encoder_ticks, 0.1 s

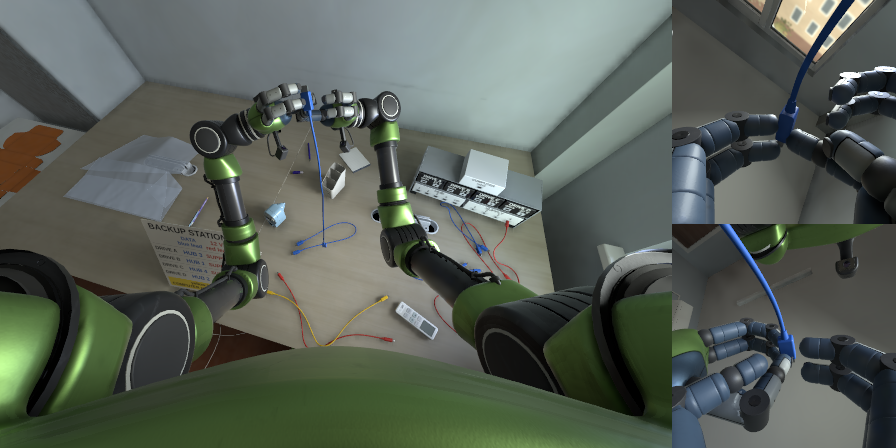R joints -11 34 91 108 -93 -101, 476 39 1363, -70 40 60, -21 -91 36, 25, tips 0 -22 130, 12 20 131, -12 21 131. L joints 5 20 123 92 -74 -85, 465 50 1399, -30 -74 61, 72 -60 -36, 4, tips 0 10 128, 12 -12 130, -12 -10 130. Torso joints 639. Base. Head 0 62. Camera 99 0 1626, 47 0 -88, 0 -100 0
1920,2436,3083,3277,991,903,25,0,-22,130,12,20,131,-12,21,131,2105,2273,3447,3089,1204,1076,4,0,10,128,12,-12,130,-12,-10,130,639,0,0,2048,2048,2753

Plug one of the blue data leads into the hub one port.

1932,2440,3061,3272,983,886,27,0,-23,130,12,20,130,-12,21,131,2104,2266,3455,3085,1207,1088,0,0,6,126,12,-7,127,-12,-6,128,639,0,0,2048,2046,2753
